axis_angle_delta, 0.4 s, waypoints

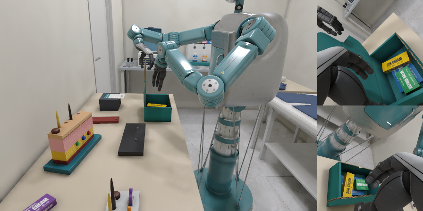R 495 -175 1048, 8 11 -99, -79 61 1, 40, tips 15 20 124, 21 74 125, 4 75 125. L 425 65 998, 13 3 -99, -21 98 0, 64, tips 15 -7 124, 21 -86 125, 4 -86 125. Base. Camera 451 1059 1293, -3 -93 -37, -100 2 3

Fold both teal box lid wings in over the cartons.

right position: 0.0 0.0 0.0; rotation: -0.13 -0.09 -0.99 0.1; gripper: 4.0; thumb: 0.0 0.0 0.0; index: 0.0 0.0 0.0; middle: 0.0 0.0 0.0
left position: 2.8 2.3 2.4; rotation: 0.00 0.00 -1.00 29.3; gripper: 6.4; thumb: 0.0 0.0 0.0; index: 0.0 0.0 0.0; middle: 0.0 0.0 0.0
base: 0.0 0.0 0.0
